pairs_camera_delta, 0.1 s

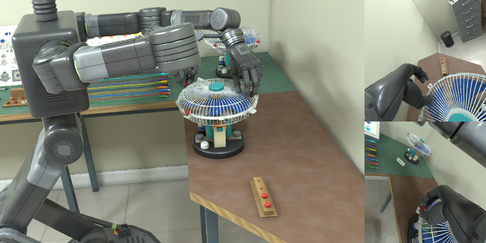R 9 -132 1290, 14 83 53, 67 -48 57, 6, tips 16 37 123, 24 57 126, 6 57 124, -11 43 56, -22 42 51. L 181 -88 1125, 12 92 38, -41 -31 86, 40, tips 15 -20 124, 24 -74 126, 6 -75 125, -10 -40 66, -21 -39 60. Camera 688, -7 -88 -47

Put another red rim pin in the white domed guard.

R: position x=+0 y=+2 z=+1 rotation rx=+0.3 ry=+0.3 rz=-0.6 grip=-6 thumb thumb_x=+2 thumb_y=+9 thumb_z=-3 index index_x=-1 index_y=-7 index_z=-2 middle middle_x=+0 middle_y=-3 middle_z=-1 ring ring_x=+0 ring_y=+0 ring_z=+0 little little_x=+1 little_y=+0 little_z=+0 | L: position x=+1 y=+2 z=+2 rotation rx=-0.2 ry=+0.1 rz=-0.1 grip=+1 thumb thumb_x=+0 thumb_y=-1 thumb_z=+0 index index_x=+0 index_y=-1 index_z=+0 ring ring_x=+0 ring_y=+0 ring_z=+0 little little_x=+0 little_y=+0 little_z=+0
